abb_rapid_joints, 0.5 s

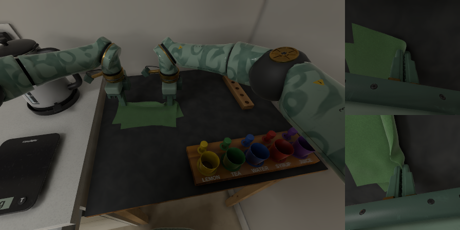R joints 99 -4 -108 49 -106 91 -65, 585 11 907, 2 -1 -100, 100 0 2, 2. L joints 94 31 -95 74 -122 98 103, 583 201 906, 0 1 -100, 100 -1 0, 2. Torso joints 303. Base. Head 0 50. Camera 157 0 1334, 64 0 -77, 0 -100 0
T_ROB_R: MoveAbsJ [99.2,-4.2,-108.5,49.3,-105.5,90.7,-64.7], vmax, fine, tool0;
T_ROB_R: g_MoveTo 2.4;
T_ROB_L: MoveAbsJ [94.0,30.6,-95.2,73.9,-122.1,98.2,103.2], vmax, fine, tool0;
T_ROB_L: g_MoveTo 2.1;
Set_torso [303.3];
Set_base [0.0,0.0,0.0];
Set_head [0.1,50.0];

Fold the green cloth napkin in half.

T_ROB_R: MoveAbsJ [99.9,-4.6,-108.7,49.0,-105.4,91.6,-65.1], vmax, fine, tool0;
T_ROB_R: g_MoveTo 22.4;
T_ROB_L: MoveAbsJ [94.4,30.9,-94.9,74.1,-121.7,98.6,102.9], vmax, fine, tool0;
T_ROB_L: g_MoveTo 22.1;
Set_base [-0.1,0.0,0.0];
Set_head [0.2,50.1];
